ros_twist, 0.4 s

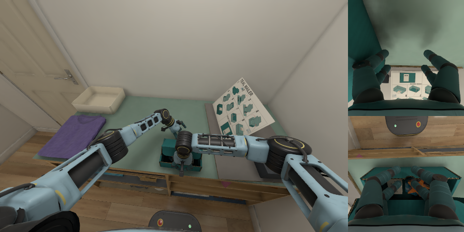R 364 -13 79, -2 -1 -100, 4 100 -1, 19, tips 19 -18 131, 19 17 131, -19 18 131, -19 -18 131. L 584 -11 54, 8 -58 -81, 99 13 1, 69, tips 19 43 131, 19 -42 131, -19 -43 131, -19 43 131. Base. Camera 134 7 694, 68 6 -73, 9 -100 0

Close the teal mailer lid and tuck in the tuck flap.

right_twist: {linear: {x: 0.001, y: 0.001, z: 0.001}, angular: {x: 0.00, y: 0.00, z: 0.00}}
right_gripper: {position: 0.019}
right_thumb: {thumb_x: 0.000, thumb_y: 0.000, thumb_z: 0.000}
right_index: {index_x: 0.000, index_y: 0.000, index_z: 0.000}
right_middle: {middle_x: 0.000, middle_y: 0.000, middle_z: -0.003}
right_ring: {ring_x: 0.000, ring_y: -0.002, ring_z: 0.000}
left_twist: {linear: {x: 0.000, y: 0.000, z: 0.000}, angular: {x: 0.00, y: 0.00, z: 0.00}}
left_gripper: {position: 0.073}
left_thumb: {thumb_x: 0.000, thumb_y: 0.000, thumb_z: 0.000}
left_index: {index_x: 0.000, index_y: -0.003, index_z: 0.002}
left_middle: {middle_x: 0.000, middle_y: 0.000, middle_z: 0.000}
left_ring: {ring_x: 0.000, ring_y: 0.000, ring_z: 0.000}
cmd_vel: {linear: {x: 0.000, y: 0.000}, angular: {z: 0.000}}
